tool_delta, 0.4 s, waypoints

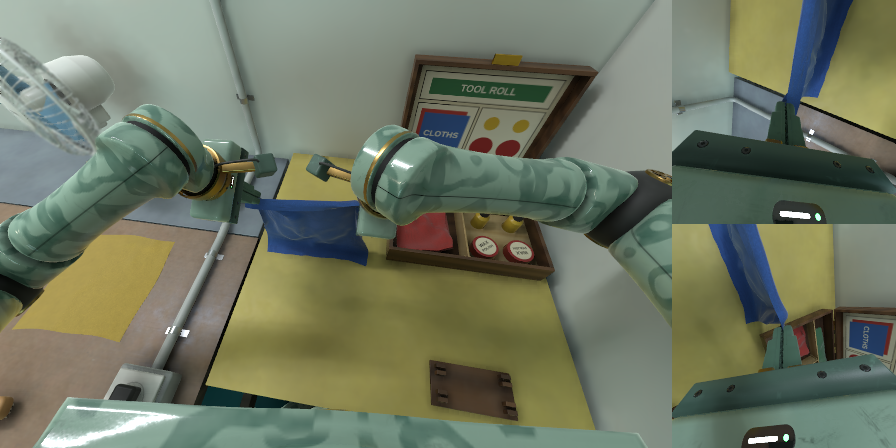R 57 352 290, -1 85 52, 13 -52 85, 2. L -150 358 316, 16 86 48, -12 50 -86, 1. Base. Head 3 54. Camera 1329, 0 81 58, 100 0 0

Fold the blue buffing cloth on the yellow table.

R496511535503499500503 L497489536497500500499 B500500500 E501500
